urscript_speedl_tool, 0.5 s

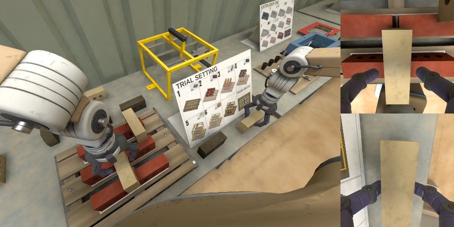R 380 560 381, 0 100 0, 55 0 -84, 33, tips 0 -25 145, 0 25 146. L -146 430 136, 0 100 0, 83 0 56, 52, tips 0 35 145, 0 -34 146. Base. Camera 611, 0 80 60, 100 0 0

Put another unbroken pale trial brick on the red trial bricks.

speedl(in_tool([-0.142, -0.025, -0.138, 0.01, -0.01, -0.46]), a=5) # right
rq_move(218) # right
set_thumb([0.000, 0.000, 0.000]) # right
set_index([0.000, -0.002, -0.002]) # right
speedl(in_tool([0.091, -0.118, -0.026, 0.00, -0.04, -0.84]), a=5) # left
rq_move(148) # left
set_thumb([0.000, 0.000, 0.000]) # left
set_index([0.000, 0.000, 0.000]) # left
set_base([0.000, 0.000, 0.000])
